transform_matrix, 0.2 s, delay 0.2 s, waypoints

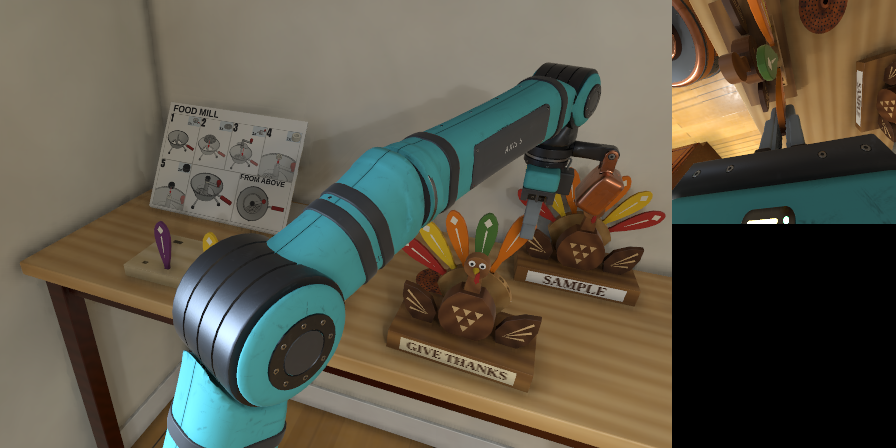R 755 -244 240, 0 -2 -100, 100 7 0, 7. Camera -8 -260 606, 79 39 -48, 46 -89 4
matrix: -0.068 0.998 0.005 0.755 0.998 0.068 -0.017 -0.244 -0.017 0.004 -1.000 0.240; gripper: 0.007

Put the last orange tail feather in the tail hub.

matrix: -0.069 0.998 0.005 0.755 0.997 0.069 -0.017 -0.240 -0.017 0.004 -1.000 0.227; gripper: 0.000
